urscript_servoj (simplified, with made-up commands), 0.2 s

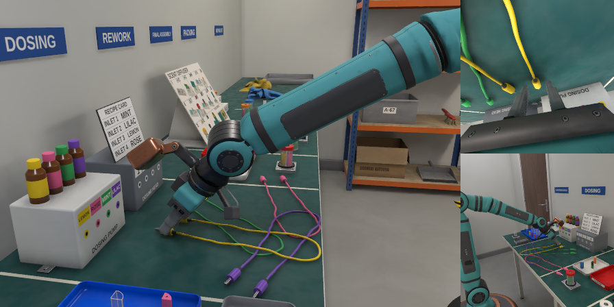R joints 30 -4 123 -17 25 26, 602 -346 28, 44 -40 -80, 68 74 0, 34. Camera 758 396 422, -35 -89 -31, -93 37 -1
servoj([0.5238, -0.0631, 2.1431, -0.2997, 0.4437, 0.4504])
rq_move(175)

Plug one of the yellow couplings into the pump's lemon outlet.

servoj([0.5256, -0.0494, 2.1496, -0.3092, 0.4251, 0.4602])
